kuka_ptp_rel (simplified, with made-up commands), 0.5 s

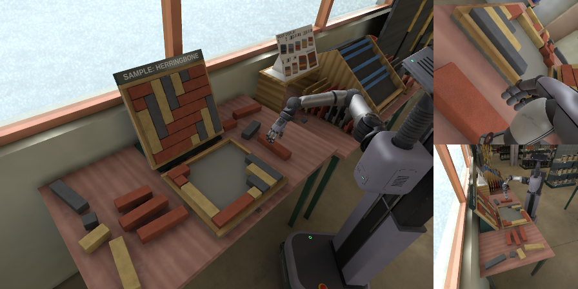R joints 96 103 77 115 -73 -53 -38, 387 -330 869, 0 0 -100, 74 67 0, 56, tips 12 5 105, 18 74 105, 4 73 105, -11 74 102. Torso joints 717. Base. Camera 707 700 1720, -1 -75 -66, -100 -3 6

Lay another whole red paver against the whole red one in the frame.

PTP_REL {A1 -1.18, A2 -0.25, A3 -2.56, A4 -0.41, A5 -0.52, A6 3.42, A7 -1.03}
GRIP(52.0)
SET_thumb({thumb_x 0.4, thumb_y 1.5, thumb_z 0.0})
SET_index({index_x 0.0, index_y -1.2, index_z 0.0})
SET_middle({middle_x -0.2, middle_y -2.0, middle_z 0.0})
SET_ring({ring_x 0.0, ring_y -1.2, ring_z 0.0})
